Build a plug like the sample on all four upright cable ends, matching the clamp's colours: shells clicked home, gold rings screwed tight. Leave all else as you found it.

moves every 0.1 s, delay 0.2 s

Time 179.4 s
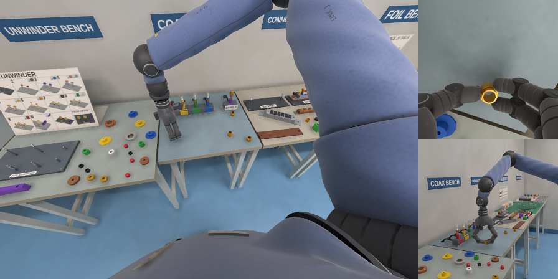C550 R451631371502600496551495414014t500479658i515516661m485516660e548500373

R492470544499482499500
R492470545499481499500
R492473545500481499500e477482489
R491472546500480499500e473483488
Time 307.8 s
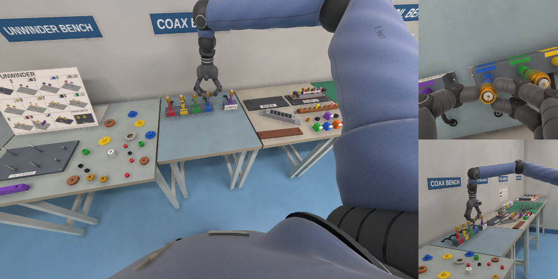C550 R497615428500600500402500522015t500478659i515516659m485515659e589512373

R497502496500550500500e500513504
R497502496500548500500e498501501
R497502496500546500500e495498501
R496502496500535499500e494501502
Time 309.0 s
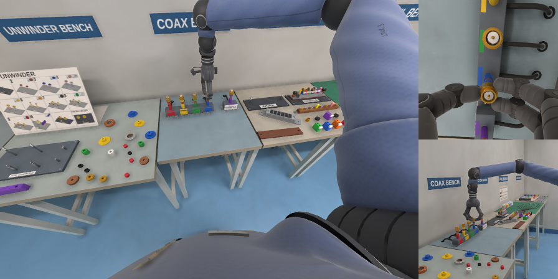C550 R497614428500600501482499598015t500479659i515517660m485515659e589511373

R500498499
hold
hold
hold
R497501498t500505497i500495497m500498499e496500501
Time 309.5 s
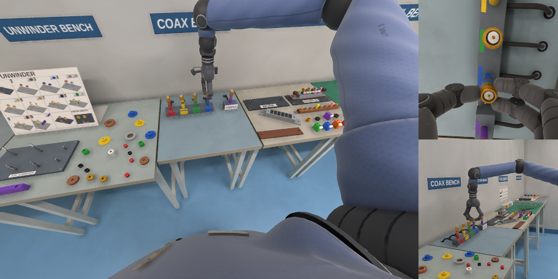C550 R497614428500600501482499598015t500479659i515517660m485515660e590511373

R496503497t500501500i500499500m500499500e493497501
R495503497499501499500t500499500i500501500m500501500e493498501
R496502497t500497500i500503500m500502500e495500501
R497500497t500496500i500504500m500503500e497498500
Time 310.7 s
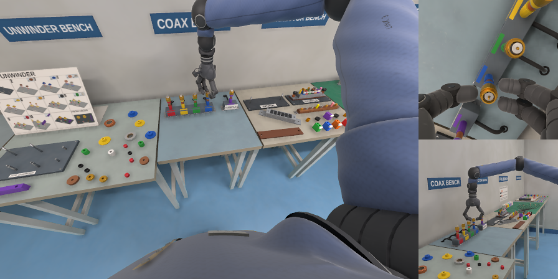C550 R497613427500600500437500577028t500474659i515524660m485525660e587506371

R500499500500449500500e493488497
R500499500500449500500
R499498500500449500500
R499498499500450500500e492487496
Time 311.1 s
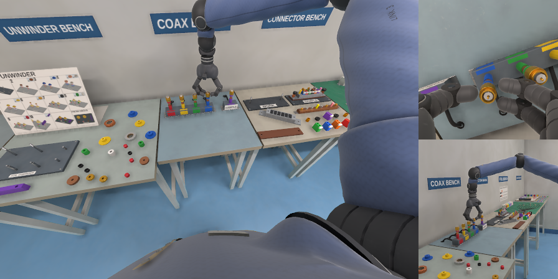C550 R497613427500600500401500515028t500474659i515524660m485524660e586500370

R499498499500450500500
R499498499500449500500
R499499499500449500500e491488496
R499499499500449500500
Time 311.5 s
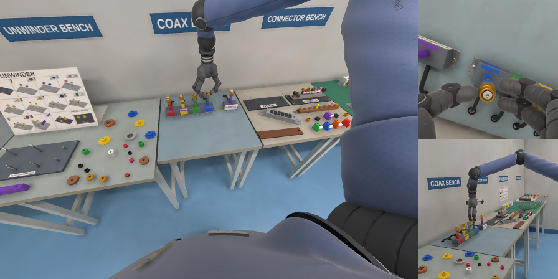C550 R497613428500600500416500445028t500474659i515524660m485524660e583494368

R499498499500448500500
R499498499500447500500e488485495
R498499499500447500500
R498498499500447500500
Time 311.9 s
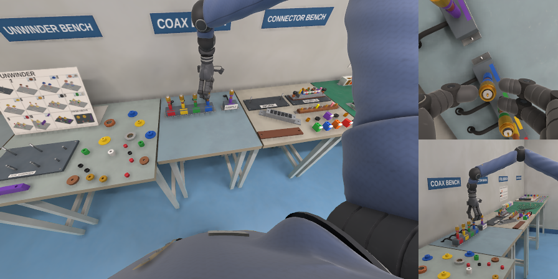C550 R496613428500600500477500403028t500474659i515524660m485524660e579488365

R498499498500447501500e487486494
R499498499500447501500
R499499498500446500500
R499499498500447500500e484486493
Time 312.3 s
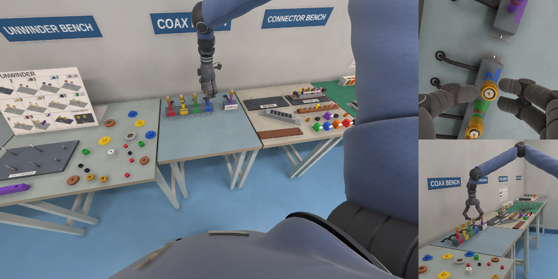C550 R496613428500600500550500414028t500474659i515524660m485524660e574481362

R499500498500446500500
R499499498500445501500
R500500498500446501500
R500500498500448500500
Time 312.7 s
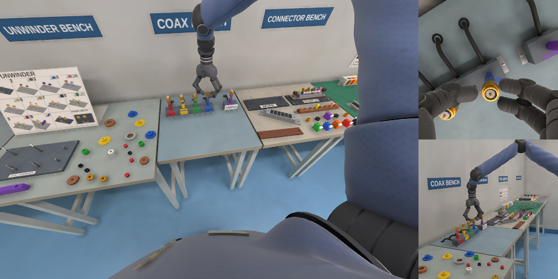C550 R496613427501600500596499474028t500474659i515524660m485524660e568473359

R500500498500450500500e492497499
R499500498500451500500e498503503
R500500499500452500500e502505504
R500500498500467500500
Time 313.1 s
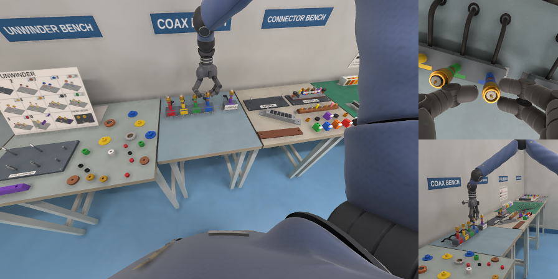C550 R496614427500600500589500546027t500474659i515524660m485524660e563469356

R499499498500486500500
hold
hold
Rt500503500i500498500m500497500e504508505
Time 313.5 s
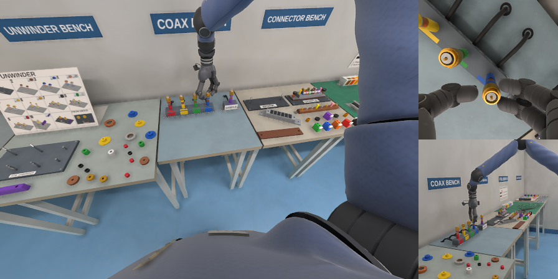C550 R496615427500600500565500576027t500474659i515524660m485524660e563469356

Rt500505500i500495500m500495500
Rm500495500e505509505
R499499499500501500500t500504500i500495500m500495500
R499499499500502500500t500503500i500499500m500499500
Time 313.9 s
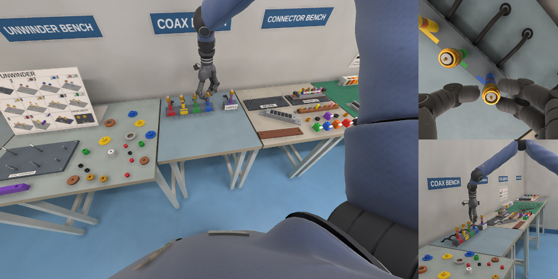C550 R496614427500600500565500576021t500478659i515521660m485521660e564470356

R498498498500505500500t500503500m500501500e508511508
R498499498500516500500t500500499i500498499m500498499e515519512
R500499499500529500500t500502497i500496498m500495498
R499499500500542499500t500504496i500493497m500492497
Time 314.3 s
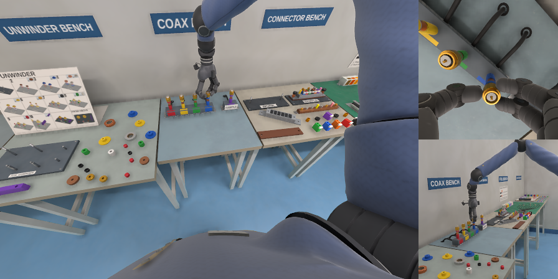C550 R496614427500600500569500572017t500481659i515520660m485521661e567472358

R499498499500550499500t500505497
R498498499501554500500i500493498
R499498499501554500500t500505498
R499498498500554500500e510520510
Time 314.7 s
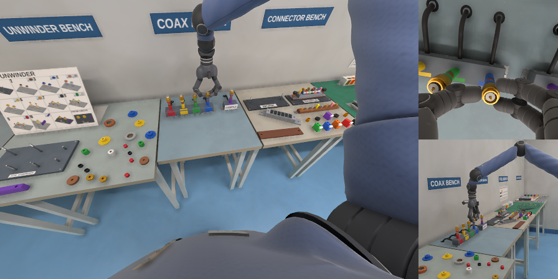C550 R496614427500600500598500519015t500481658i515519660m485518660e573479361

R498498498500553500500
R498498498500553500500i500494497
R499498498500552500500
R499498498500552500500e506519508
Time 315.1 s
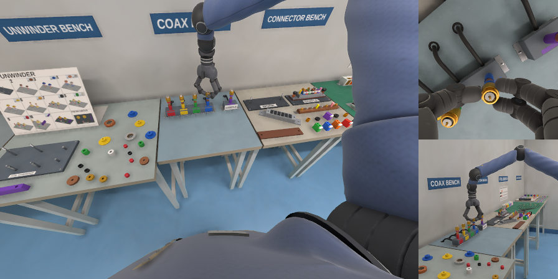C550 R496615428500600500584500445015t500480658i515518660m485517660e578487365

R499498498500552499500
R498498498501552499500
R498498497501552500500e507517506
R498498497501552500500
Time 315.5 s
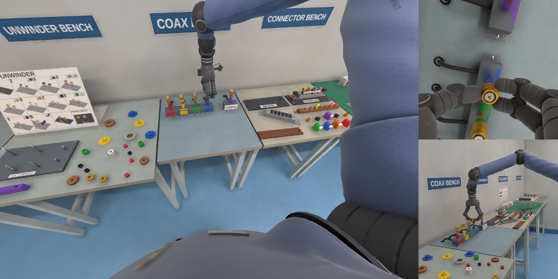C550 R497615428500600500524500403015t500480658i515518660m485517660e582494367

R498498497500553500500
R498498497500552500500e504517506
R498498497500552500500
R498498497500552499500
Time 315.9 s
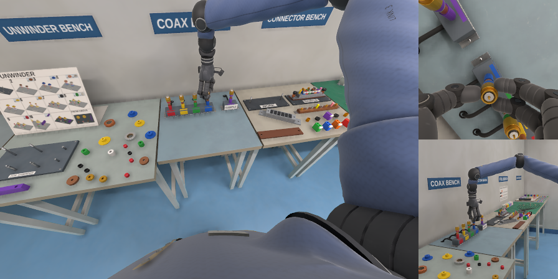C550 R497615428500600500451500413015t500479658i515517660m485516659e585500370

R498498497500553499500e502515505
R498498497501552500500
R498498497501551500500m500498499
R498498497500550500500e500513504
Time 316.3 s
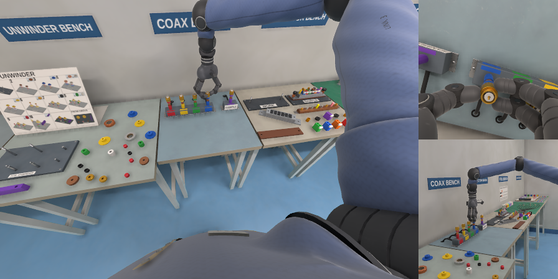C550 R497615427500600500405500470015t500479659i515517660m485516659e587506371

R497498497500550499500
R497498497500550499500
R497498497500549500500e499507503
R497498497500547500500e497496500
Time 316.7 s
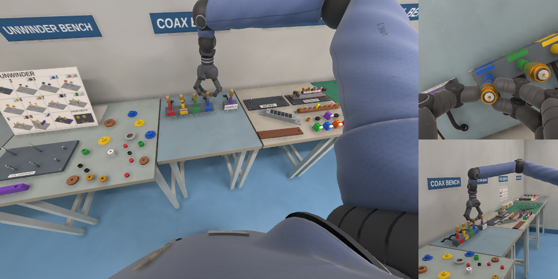C550 R497614427501600500408500540015t500479659i515517660m485517660e588510372

R497498497500546500500e497497500
R496498497500548500500
R497498498500542500500
R497499498500524500500
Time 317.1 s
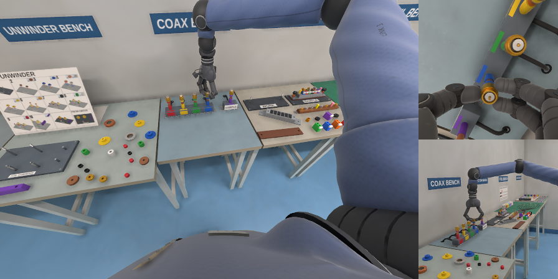C550 R497615427500600500454500589015t500480659i515517660m485517660e589511373

hold
R497498498500501499500
hold
hold
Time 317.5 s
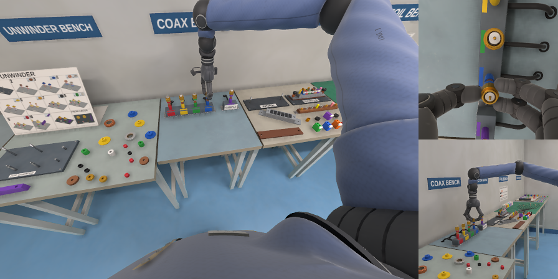C550 R497615427500600500483500598015t500480659i515518660m485518660e589514373

R499498499500500500500
hold
hold
hold
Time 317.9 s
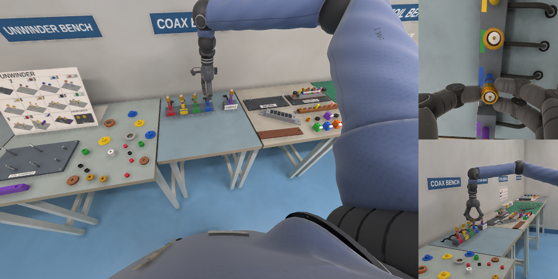C550 R497615427500600500483500599015t500480659i515518660m485517660e589514373

R499499499
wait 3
R498498498t500505497m500497499e497498500
R497498498t500502499i500498499m500499500e497495499
R496498498t500499500i500501500m500501500e496496500
Rt500498500i500502500m500502500e496499501
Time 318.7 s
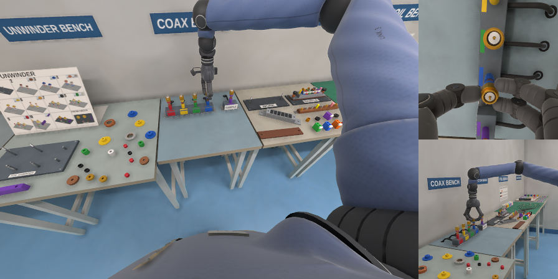C550 R497615427500600500483500599015t500480659i515518660m485517660e589513373

Rt500497500i500504500m500503500e497497500
R498497499500499500500t500496500i500505500m500504500
R499495499500492500500m500505500
R500495499500483500500
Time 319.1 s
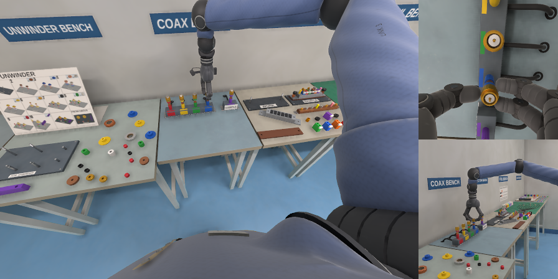C550 R496615427500600500483500599021t500477659i515521660m485520660e588511373

R500496499500469500500m500502500
R500498499500457500500i500501500
R500498499500450500500m500499500
R500499499500449500500e495491498
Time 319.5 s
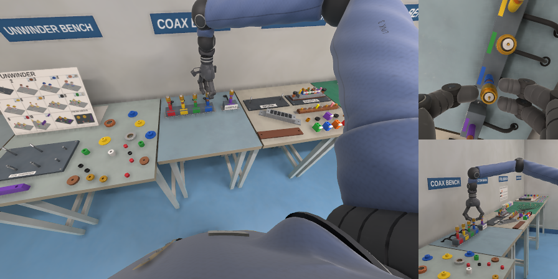C550 R496614427500600500452500588027t500475659i515523660m485525660e588509372

R499498499500449500500
R500498499500449500500e495489497
R500498500500449500500
R500499500500449500500e494489497
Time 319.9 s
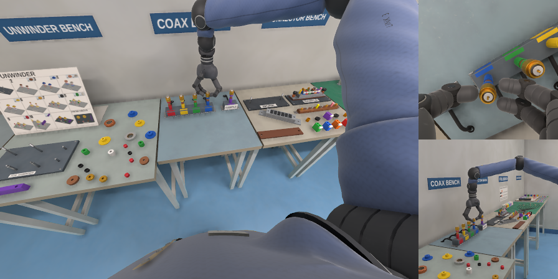C550 R496613427500600500406500533027t500474659i515524660m485524660e587505371

R499499500500449500500
R499498499500450500500e494487496
R499499499500450500500
R498498499500449500500
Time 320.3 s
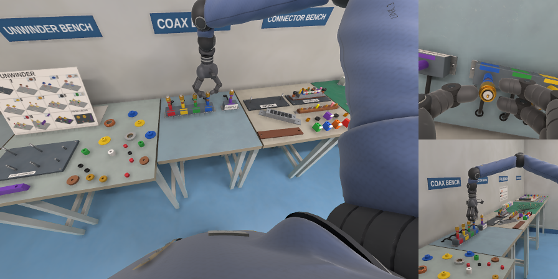C550 R497613428500600500408500461027t500474659i515524660m485524660e585499369

R499499499500449500500e492488496
R499498499500449500500
R499498499500448500500e490485495
R498498499500448500500
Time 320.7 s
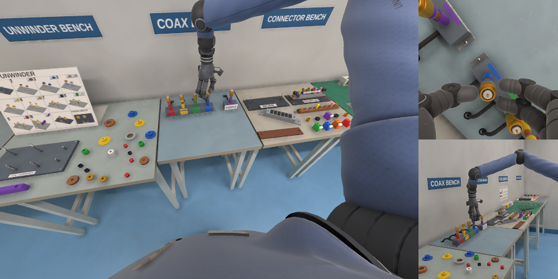C550 R497613428501600500459500409027t500474659i515524660m485524660e582493367

R498498499500446500500e489485494
R499499498500446500500
R499498498500447501500e488485494
R499499498500447501500
